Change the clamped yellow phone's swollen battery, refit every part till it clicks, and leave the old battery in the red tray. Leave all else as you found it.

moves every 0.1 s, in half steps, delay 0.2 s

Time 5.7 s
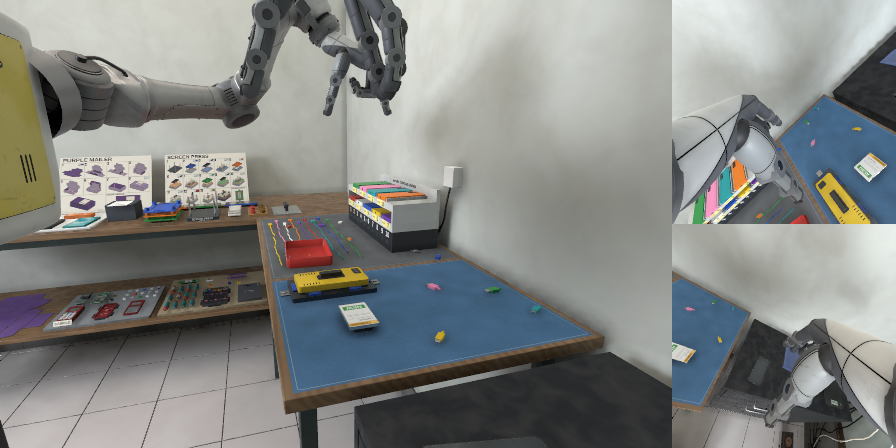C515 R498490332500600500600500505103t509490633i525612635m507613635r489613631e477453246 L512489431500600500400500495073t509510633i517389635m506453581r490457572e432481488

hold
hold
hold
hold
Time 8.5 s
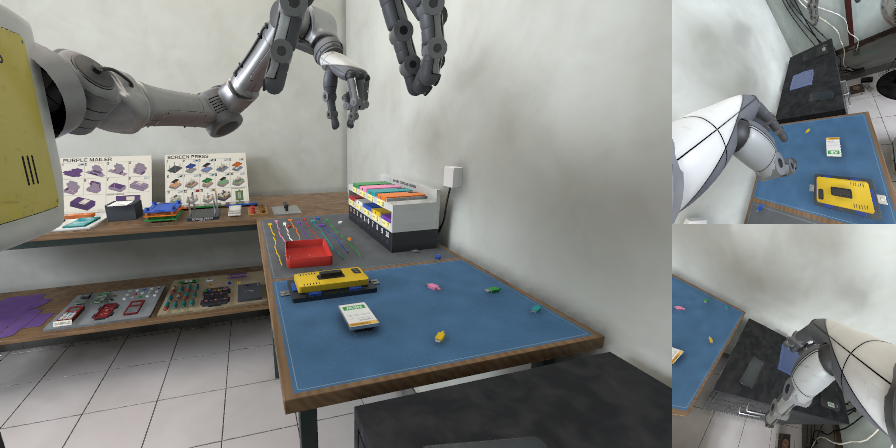C515 R503490327500600500600500505103t509490633i525612635m507613635r489613631e482453240 L502496436497600495433502574011t515471633i518433633m506453580r490457571e419487490

L477538514499538502500
L478552512499536502500
L481576509499530502500
L484598506499522502500
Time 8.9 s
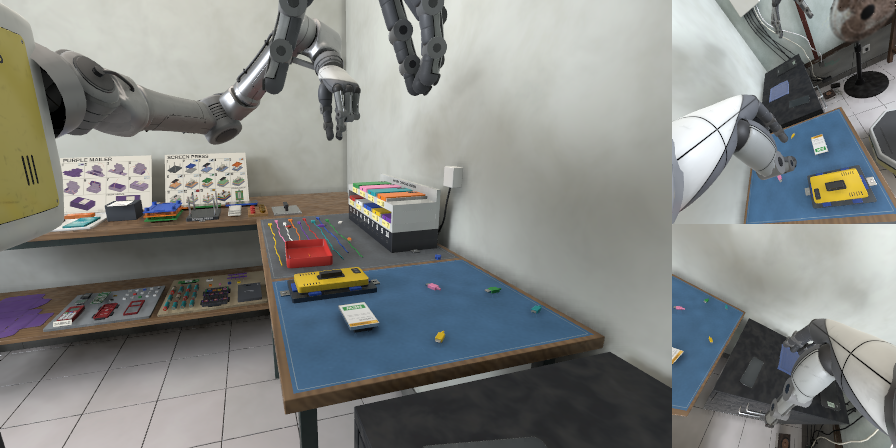C515 R503489327500600500600500505103t509490633i525612635m507613635r489613631e482453240 L498502439496600495455503589015t515471634i516428635m507453581r490457571e418492490

L490612502500512500500
L496614498
L497614497
L497614497
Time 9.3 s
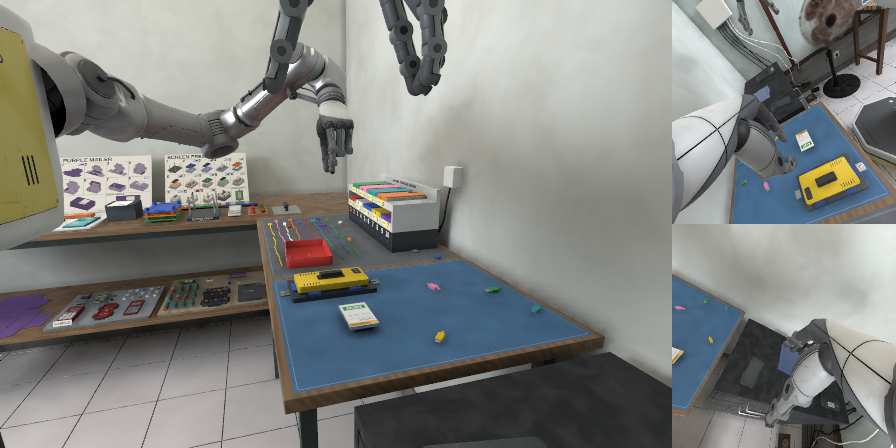C515 R503490327500600500600500505103t509490633i525612635m507613635r489613631e482453240 L495521441494600494471504595015t515472634i516428635m507453581r490457571e415502489

L496604498
L496590498
L498566499
L499546497
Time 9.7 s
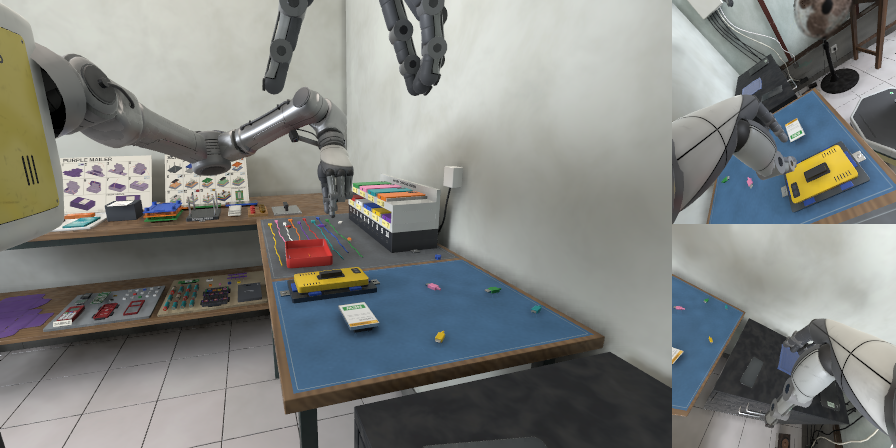C515 R503489327500600500600500505103t509490633i525612635m507613635r489613631e482453240 L495545441494600495471503596015t515472634i516428635m507453581r490457571e411514487

L499522497
hold
hold
hold
